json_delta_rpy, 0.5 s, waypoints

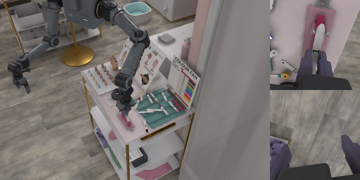R 526 -261 697, 0 0 -100, 0 -100 0, 94. L 446 591 852, -4 -8 -100, 86 -51 0, 13. Base. Camera 1297 1164 2097, -60 -36 -71, -51 86 0

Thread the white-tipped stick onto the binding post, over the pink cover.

{"right": {"position": {"x": 0.0, "y": -0.2, "z": 0.0}}, "left": {"position": {"x": 0.2, "y": 0.1, "z": -33.2}, "rotation": {"roll": 0.1, "pitch": -0.1, "yaw": 0.0}, "grip": 0.00}}
